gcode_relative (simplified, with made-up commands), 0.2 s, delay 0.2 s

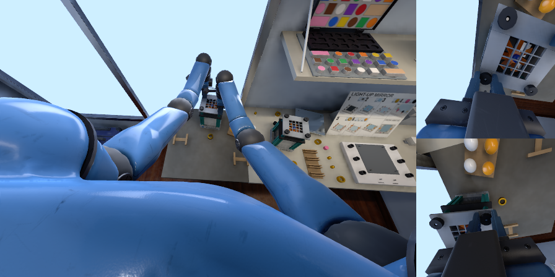R 611 90 206, -1 0 -100, -98 -20 1, 26. L 709 217 206, 0 0 -100, -98 -20 0, 26. Base. Camera 91 17 871, 43 12 -89, 28 -96 0

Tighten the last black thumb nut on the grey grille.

T1 G91 G1 X0.0 Y0.0 Z0.0 A0.0 B0.0 C0.0 S19.5
T2 G91 G1 X0.0 Y0.0 Z0.0 A0.0 B0.0 C0.0 S18.4
